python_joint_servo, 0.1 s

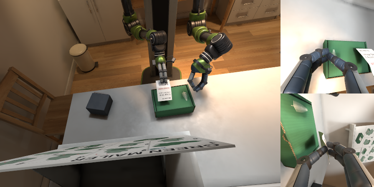R joints -37 1 111 -16 -80 24, 582 39 167, 96 17 -24, 24 5 97, 0, tips 0 -7 145, 12 5 147, -12 7 147. L joints 11 7 109 52 -86 87, 613 207 146, 55 -10 -83, 10 -98 18, 0, tips 0 5 144, 12 -3 146, -12 -3 146. Torso joints 666. Base. Camera 1078 47 806, -53 -16 -83, -11 99 -12
right.servo_j([-0.638, 0.023, 1.940, -0.274, -1.391, 0.426])
right.gripper.move(0.000)
right.move_thumb(0.000, -0.007, 0.145)
right.move_index(0.012, 0.005, 0.147)
right.move_middle(-0.012, 0.007, 0.147)
left.servo_j([0.189, 0.128, 1.907, 0.899, -1.498, 1.513])
left.gripper.move(0.000)
left.move_thumb(0.000, 0.005, 0.144)
left.move_index(0.012, -0.003, 0.146)
left.move_middle(-0.012, -0.003, 0.146)
torso.move(0.666)
base.move(0.000, 0.000, 0.000)

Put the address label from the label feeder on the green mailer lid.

right.servo_j([-0.685, 0.081, 1.867, -0.285, -1.383, 0.448])
right.move_thumb(0.000, 0.002, 0.141)
right.move_index(0.012, -0.005, 0.142)
right.move_middle(-0.012, 0.000, 0.144)
left.servo_j([0.188, 0.128, 1.908, 0.900, -1.498, 1.513])
left.move_thumb(0.000, 0.004, 0.144)
left.move_middle(-0.012, -0.001, 0.146)
